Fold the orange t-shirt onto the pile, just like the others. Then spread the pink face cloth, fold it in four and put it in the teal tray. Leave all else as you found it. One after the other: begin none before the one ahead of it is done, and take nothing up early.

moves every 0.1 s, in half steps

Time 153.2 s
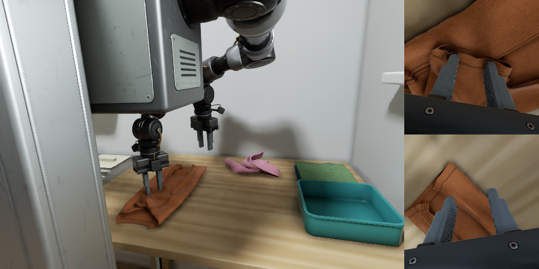C514 R505568476503599510569505428040e545479431 L458592433500600500584500555032e419490466

L498510503500500500497
L499506502
hold
hold
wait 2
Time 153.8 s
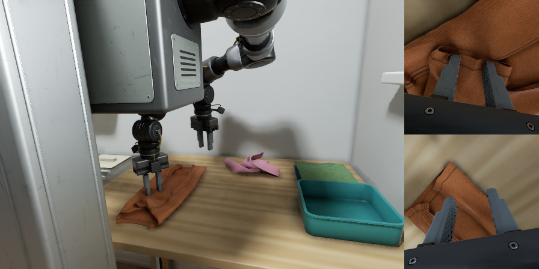C514 R505568476503599510569505428040e545479431 L458593433500600500584500555029e419490466

R499504502500504500500 L499490502
R499506502499510502500 L497478505500500500503
R496506502498512503500 L497470508
R496506502499510502500 L499470509
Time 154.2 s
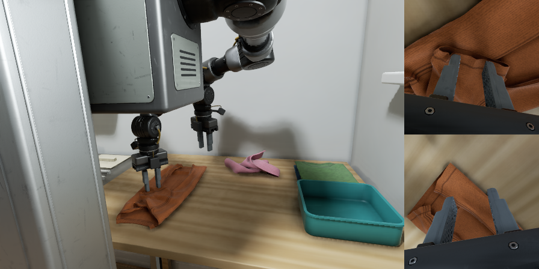C514 R505570476502600509564505424040e545481431 L458589434500600500584500555032e418487467

R498506503499512502500 L497472510500498500500
R499506504499514504500 L497474510
R498508503499514504500 L498480513498496499500
R498508503498514503500 L498484516498494496500
